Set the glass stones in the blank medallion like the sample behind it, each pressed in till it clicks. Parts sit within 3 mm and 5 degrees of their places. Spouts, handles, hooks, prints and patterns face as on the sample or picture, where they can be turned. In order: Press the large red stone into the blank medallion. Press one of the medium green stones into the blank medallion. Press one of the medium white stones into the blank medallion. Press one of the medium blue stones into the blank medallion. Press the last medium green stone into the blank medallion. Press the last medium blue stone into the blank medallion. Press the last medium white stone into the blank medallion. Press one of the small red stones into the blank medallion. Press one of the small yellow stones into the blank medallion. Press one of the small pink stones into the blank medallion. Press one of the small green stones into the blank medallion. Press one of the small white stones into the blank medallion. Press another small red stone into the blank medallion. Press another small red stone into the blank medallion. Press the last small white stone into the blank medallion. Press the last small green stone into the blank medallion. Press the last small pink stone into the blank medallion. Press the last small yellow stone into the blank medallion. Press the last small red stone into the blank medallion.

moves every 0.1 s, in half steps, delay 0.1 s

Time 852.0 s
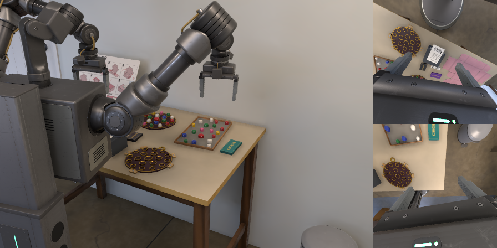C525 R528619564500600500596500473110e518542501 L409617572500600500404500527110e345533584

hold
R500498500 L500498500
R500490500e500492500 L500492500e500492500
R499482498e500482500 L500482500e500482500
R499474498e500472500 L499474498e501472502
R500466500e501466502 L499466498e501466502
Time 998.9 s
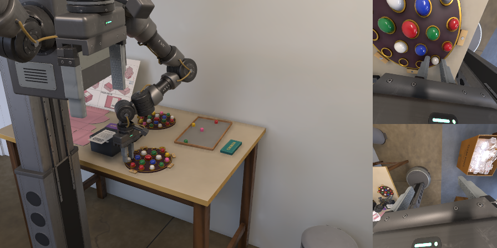C525 R469549375500600500472500404110e406472385 L438690570500600500447500415026e493607615

hold
hold
L500486500e478506514
L499474498e456518525
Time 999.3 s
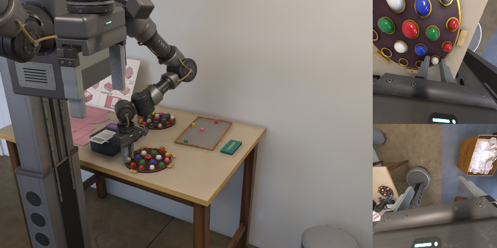C525 R469549375500600500472500404110e406472385 L438690570500600500446500416026e493607615

L500478500500474500500e448520528
L503492500500440500500e449512532
L500500500500424500500e452504536
L500502503502418499500
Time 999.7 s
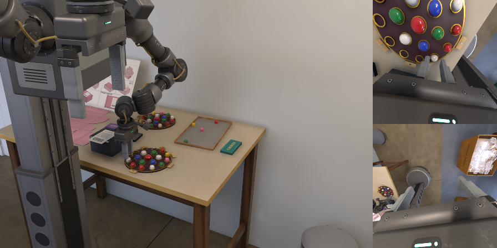C525 R469550375500600500472500404110e406472385 L439686570500600500473500404026e483610622

L500500500500418500500
L500498500500418500500e455500530
L499498498500416500500
L500498497500416500500e453500527
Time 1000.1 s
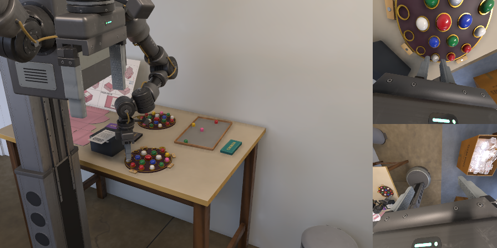C525 R469549375500600500472500404110e406472385 L439686570500600500535500406026e473610630

L502500499500418500500
L500500500500420500500e451498526
L500498500499442498500
L500498500499476498500
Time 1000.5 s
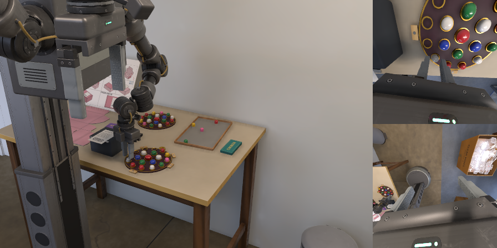C525 R469550375500600500472500404110e406472385 L438687570499600500582501443026e463610636

L503498498e494502499
Le489506499
hold
hold
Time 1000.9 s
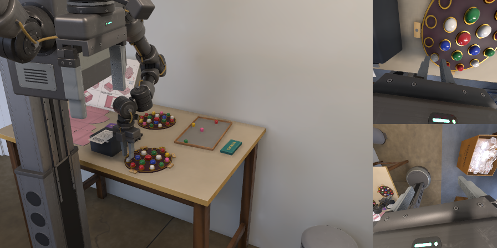C525 R469550375500600500472500404110e406472385 L439686570500600500585500447026e461610637

L497512500e531490491
L497526500500500500474e553486489
L504524502e539490492
hold
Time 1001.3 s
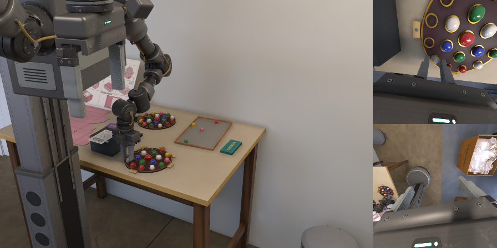C525 R469549375500600500472500404110e406472385 L438690570500600500585500447026e467608636

hold
hold
hold
hold
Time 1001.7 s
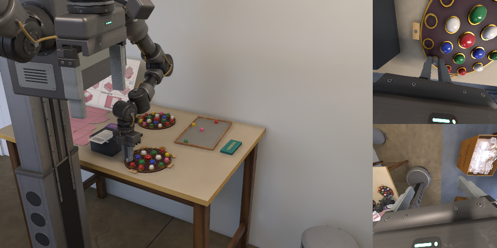C525 R469549375500600500472500404110e406472385 L438690570500600500585500447016e468608635

hold
L500494497
L502488499
L500490500
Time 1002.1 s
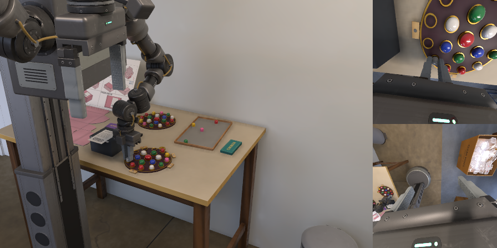C525 R469550375500600500472500404110e406472385 L439690570500600500585500447016e468608635

hold
hold
hold
L500506500
L498510501
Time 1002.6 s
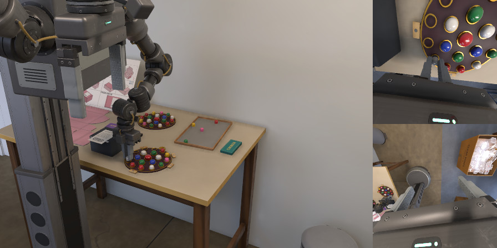C525 R469549375500600500472500404110e406472385 L439689570500600500585500447016e468608636

L498510501
L500510500
hold
hold
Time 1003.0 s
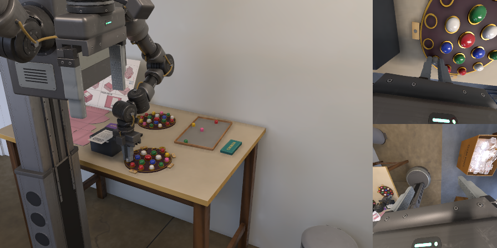C525 R469549375500600500472500404110e406472385 L438691570500600500585500447016e469608635

L500504500500500500510
L500504500500500500506
hold
hold
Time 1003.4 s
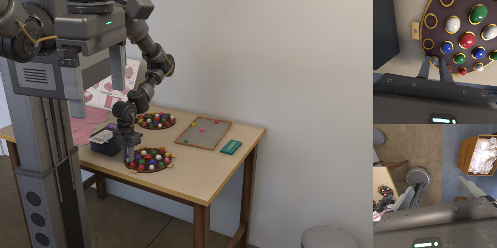C525 R469550375500600500472500404110e406472385 L438691570500600500585500447026e470608635

hold
hold
L500496500
L497486500
L497476500e472502509
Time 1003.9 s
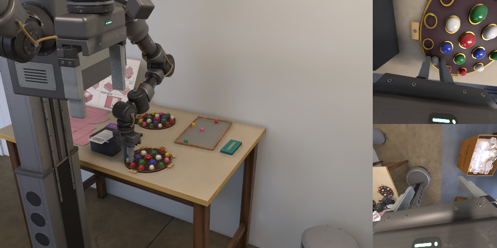C525 R469550375500600500472500404110e406472385 L438691570500600500585500447022e470608635

L500480500e467504510
hold
L500498500
hold
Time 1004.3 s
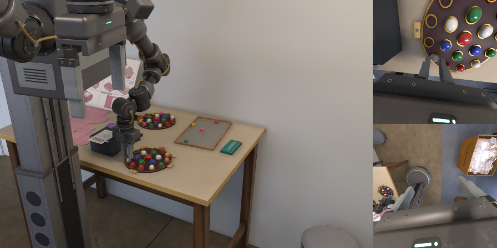C525 R469549375500600500472500404110e406472385 L438687570500600500585500447022e465608637

L500500500500500500478
hold
hold
hold
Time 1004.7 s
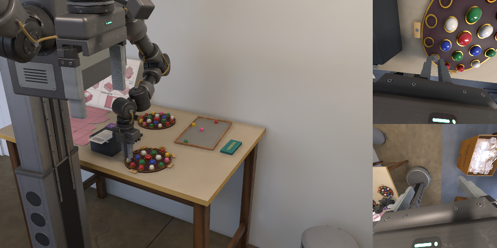C525 R469550375500600500472500404110e406472385 L438687570500600500585500447010e465608637

hold
hold
L499504498
L499514498e524498489
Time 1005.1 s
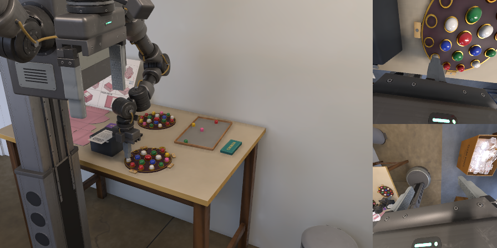C525 R469550375500600500472500404110e406472385 L438687570500600500585500447000e465608637

L500520500e536498484
L502522503e529500485
L502526503e516502488
Le508504491
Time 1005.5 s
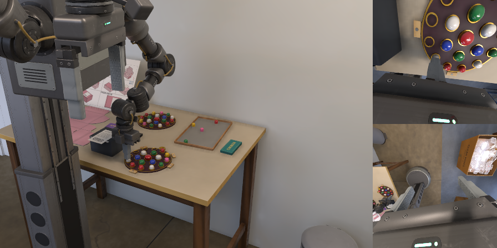C525 R468550374500600500472500404110e406472385 L438689570500600500585500447000e470607635

hold
hold
hold
L502510503
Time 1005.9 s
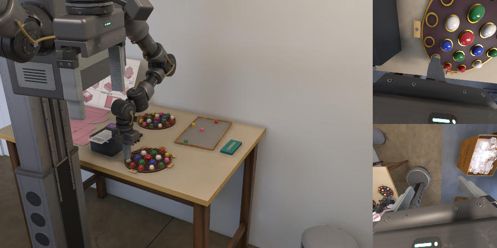C525 R468550374500600500472500404110e406472385 L438689570501600500585499447000e471607634

L503494500500500503500e455510510
L513480510501500502526e429510523
L540476535500496500500e454486531
L562482550500494500500e502460539
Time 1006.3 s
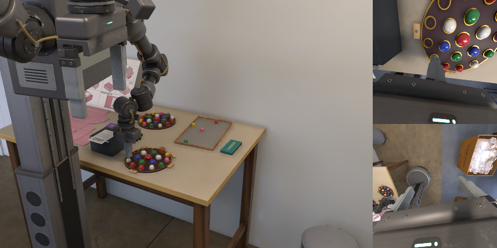C525 R469549375500600500472500404110e406472385 L440686571500600500585500447006e463609637

L577490556502494499500e526442543
L581494558500494500500e530434545
L583496560500494500500
L578498561500494500500
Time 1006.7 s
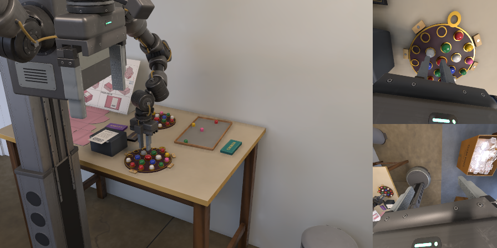C525 R469550375500600500472500404110e406472385 L457684584500600500587500451026e466597646

L578500561500492500500
L580502559500492500500
L580502557499494498500
L581504561500494500500
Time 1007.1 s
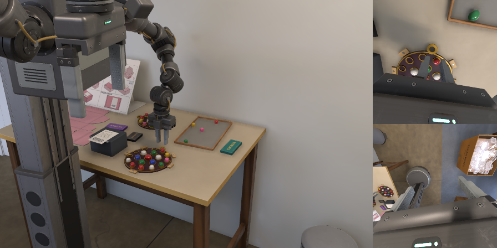C525 R468549375500600500472500404110e406472385 L474684597500600500590500456026e471585653

L581506561500492500500
L574506556
L563506547502494499500
L546508535
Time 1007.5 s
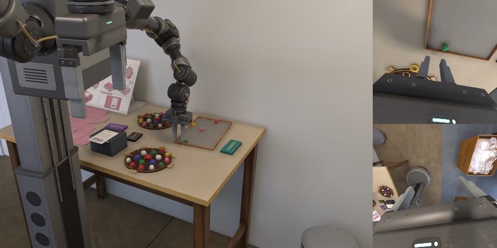C525 R469549375500600500472500404110e406472385 L491685610500600500592500460026e473577656

L527506522500498500500
L516504510
hold
hold
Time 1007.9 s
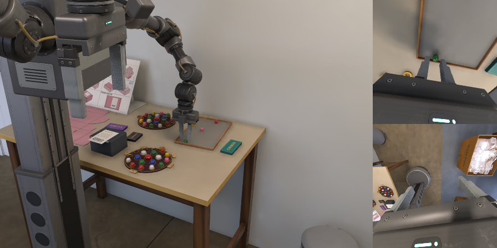C525 R469549375500600500472500404110e406472385 L497686614500600500592500462026e474576656

hold
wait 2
L501516502
L501528502
L500522500
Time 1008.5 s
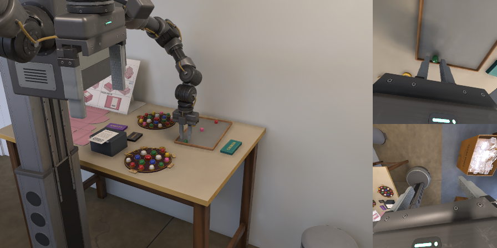C525 R469550375500600500472500404110e406472385 L497689614500600500592500462026e474577656

L501512502
hold
hold
L499500498500500500474
hold
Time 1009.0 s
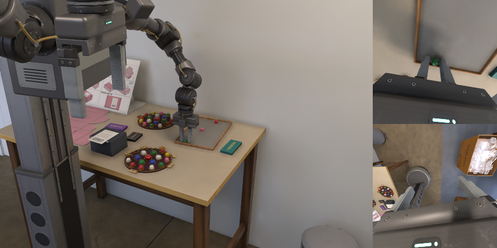C525 R469549375500600500472500404110e406472385 L497691614500600500592500462026e474580655

L500500500
hold
hold
hold
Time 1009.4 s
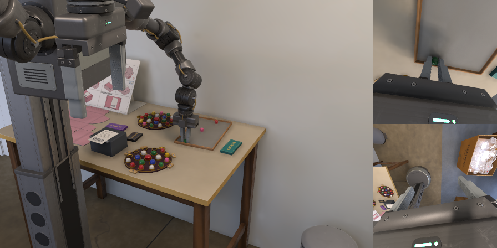C525 R469549375500600500472500404110e406472385 L497691614499600500592501462016e474580655

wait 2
L500476500
L493456495
L464460480500506500500
L433474464500514500500
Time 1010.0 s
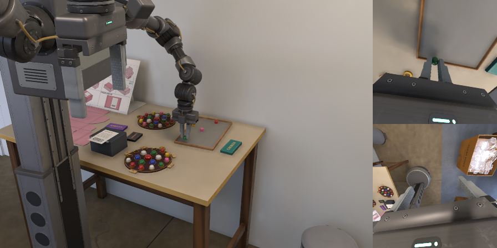C525 R469549375500600500472500404110e406472385 L496685613500600500592500461016e474576656

L413486451500518500500
L408492448500520500500
L405496447500520500500
L404500446500520500500
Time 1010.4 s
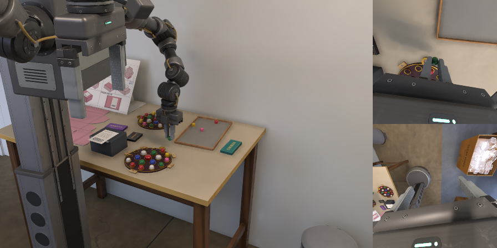C525 R469550375500600500472500404110e406472385 L477682603500600500586500449016e471578657

L404502446498520501500
L404502446498520501500
L407504446500520500500
L408508448500520500500
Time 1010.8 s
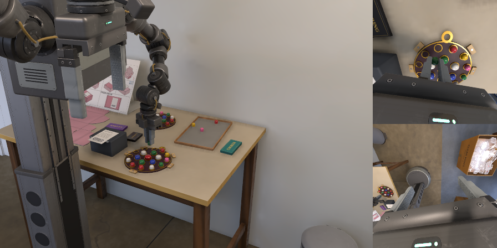C525 R469549375500600500472500404110e406472385 L456683591500600500577500436016e465587654

L420508453499518498500
L436508461499514498500
L461506477500508500500e439520494
L481504489500504500500e456510496
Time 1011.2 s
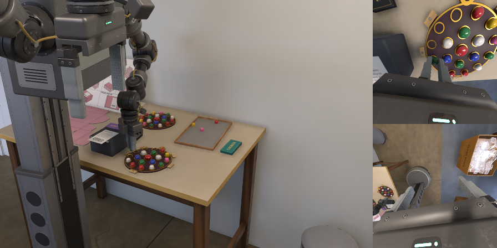C525 R469549375500600500472500404110e406472385 L439684582500600500569500428016e450596652

L495504497
hold
hold
hold
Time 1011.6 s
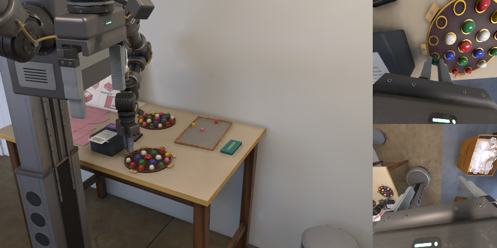C525 R469550375500600500472500404110e406472385 L438685581500600500568500427016e444598651

L501514502
L500530500
L500530500
L500522500
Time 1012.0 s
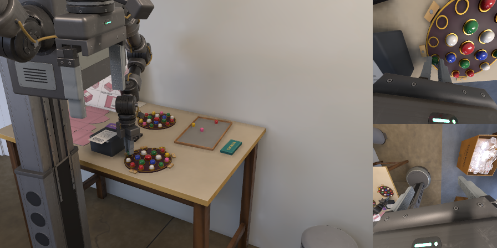C525 R469550375500600500472500404110e406472385 L438689581500600500568500427016e444599650

L502518499
L502516499500502500500
hold
hold
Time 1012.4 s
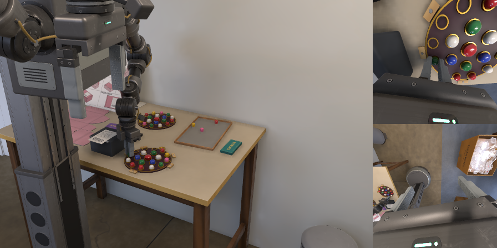C525 R468550374500600500472500404110e406472385 L438691581500600501568500426016e444600650

hold
L500508500
L500500500500500500510
hold
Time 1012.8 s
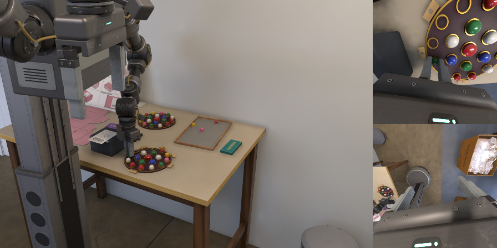C525 R469550375500600500472500404110e406472385 L438691581500600500568500426016e444600650

hold
hold
hold
hold
L502482499
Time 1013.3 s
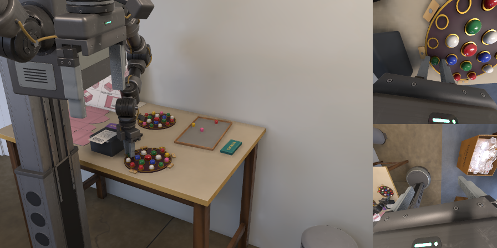C525 R469549375500600500472500404110e406472385 L438691581500600501568500426026e444600649

L505466503
L525470519499502498500
L546484535499506498500
L561490551500508500500
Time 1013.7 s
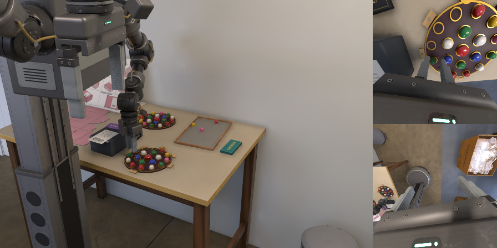C525 R468549375500600500472500404110e406472385 L442685583501600500567499425026e447597652

L572492563500510503500
L578496571500510503500
L581498571501510502500
L580498567500510500500
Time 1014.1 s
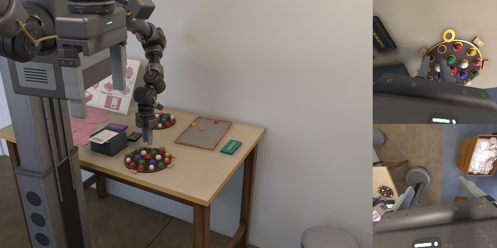C525 R469550375500600500472500404110e406472385 L458684597500600500561500421026e460585657

L582498568500510500500
L580498567500510500500
L583498567500512500500
L583500567500512500500
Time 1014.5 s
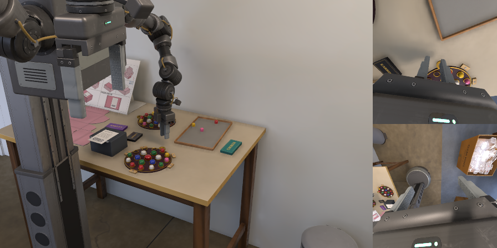C525 R469549375500600500472500404110e406472385 L476684612500600500555500416026e466574660

L582502568500510500500
L580502569502510499500
L580502567502510499500
L582504568500510500500
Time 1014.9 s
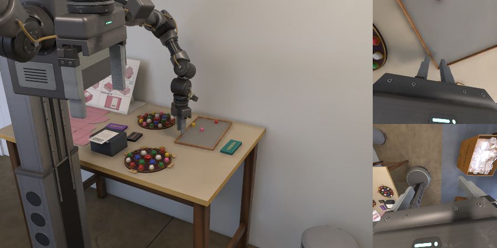C525 R469549375500600500472500404110e406472385 L494684627500600500547500412026e469568661

L582506568500510500500
L577506562500510500500
L560508550500508500500
L544506537502506499500
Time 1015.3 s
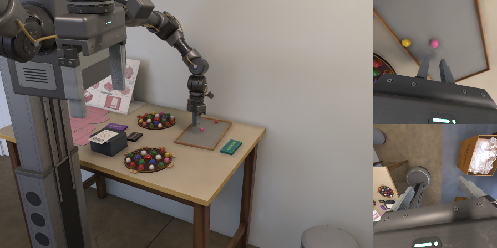C525 R469549375500600500472500404110e406472385 L511685640499600499541500409026e473570659

L524504521502504499500
L513502510
hold
hold
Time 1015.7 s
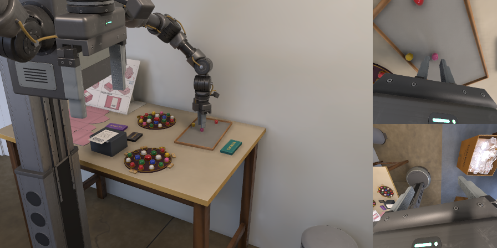C525 R469549375500600500472500404110e406472385 L516686645500600500539500408026e475572658

hold
L498516501
L498528501
L500524500
L501512502
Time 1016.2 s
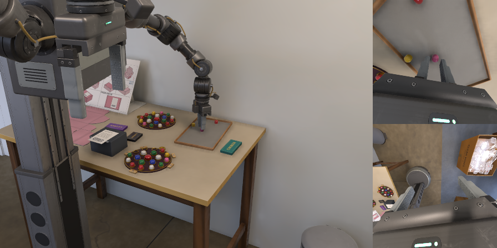C525 R469550375500600500472500404110e406472385 L516690645500600500539500408026e476575656

hold
hold
L499500498500500500474
hold
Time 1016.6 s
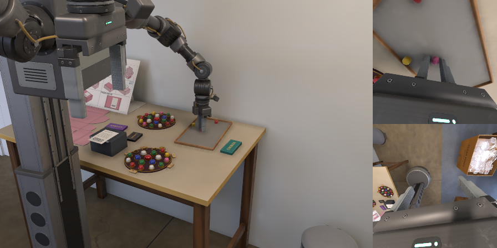C525 R469549375500600500472500404110e406472385 L516691645500600500539500408026e476576656

hold
hold
hold
hold
L500476500
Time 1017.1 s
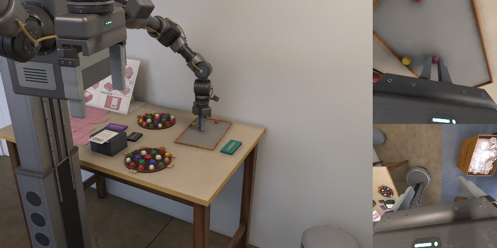C525 R469550375500600500472500404110e406472385 L516691645500600500539500408016e476576656

L493456495
L469460476500506500500
L440476453500510500500
L420486441500512500500
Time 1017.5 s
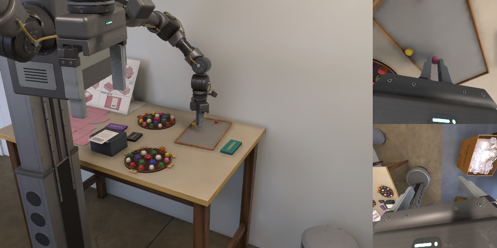C525 R469550375500600500472500404110e406472385 L512684641500600500536500407016e474570659

L414492436498514501500
L414496436498514501500
L412498434500512500500
L412500434500512500500
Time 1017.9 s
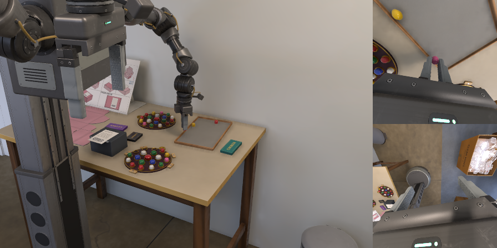C525 R469550375500600500472500404110e406472385 L493682628500600500527500404016e470566662

L412500434498514501500
L412500434498514501500
L411502432500514500500
L412502434500514500500
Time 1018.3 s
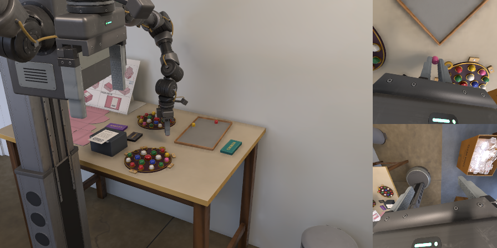C525 R469549375500600500472500404110e406472385 L474682613500600500517500401016e467569662

L412504434500514500500
L412506434500514500500e473552485
L414506436500512500500
L427506446500510500500
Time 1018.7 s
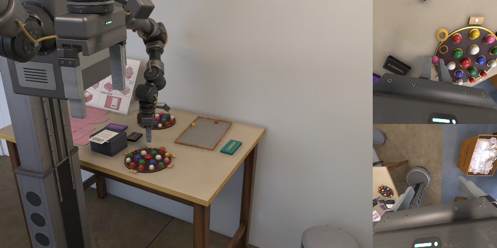C525 R469549375500600500472500404110e406472385 L455683599500600500506500400016e461580659

L441508457498510501500
L463508473
L480506485500502500500
L491502495500502500500
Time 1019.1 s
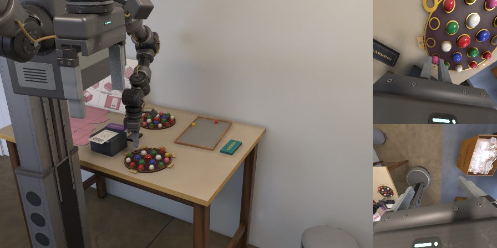C525 R468549375500600500472500404110e406472385 L443685591500600500501500400016e453589656

hold
L500500500
hold
L500502500
L500516500
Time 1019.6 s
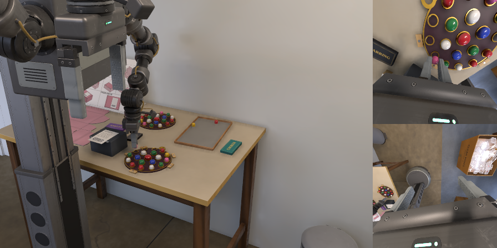C525 R469550375500600500472500404110e406472385 L443685590500600500500500400016e452590656

L502530499
L500528500
L500522500
L500518500
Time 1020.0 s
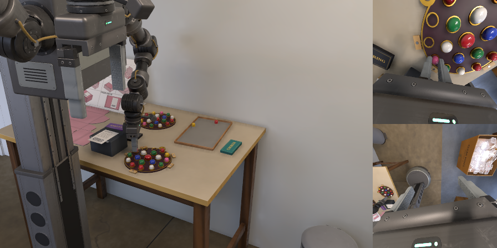C525 R469550375500600500472500404110e406472385 L443690590500600500500500400016e451592654

L500516500
hold
L500516500
hold
